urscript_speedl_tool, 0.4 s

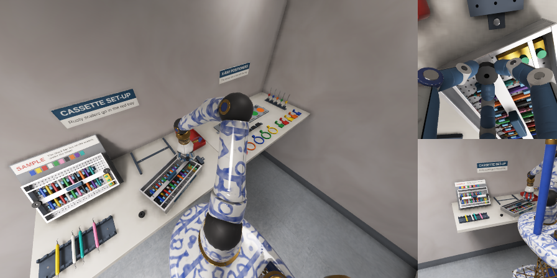R -128 667 505, -1 100 1, 1 1 -100, 21, tips 0 -20 146, 17 8 147, -14 9 145. Base. Camera 733, 0 71 71, 100 0 0

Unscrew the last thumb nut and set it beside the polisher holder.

speedl(in_tool([-0.001, -0.001, -0.031, 0.00, 0.00, 0.00]), a=5)
rq_move(244)
set_thumb([0.000, 0.000, 0.000])
set_index([-0.002, 0.001, -0.004])
set_middle([-0.002, -0.003, 0.000])
set_base([0.000, 0.000, 0.000])
